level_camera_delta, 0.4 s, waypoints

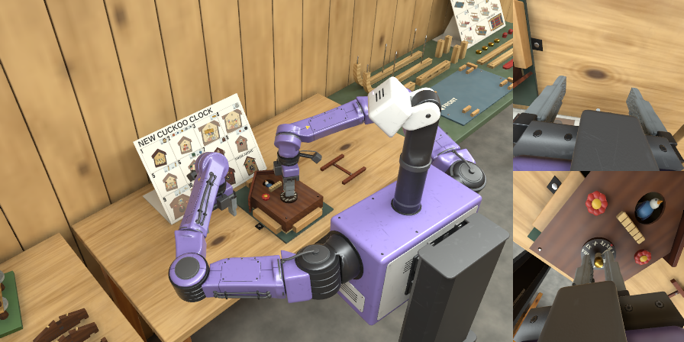R 52 1082 1192, 0 100 1, -15 -1 99, 21. L -165 1064 1049, 0 100 0, -75 0 -66, 94. Base. Camera 2031, -3 64 77, 100 5 0

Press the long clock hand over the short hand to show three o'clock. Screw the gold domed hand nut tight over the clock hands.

R500500500500404500500 L500500500500500500500 B500500500
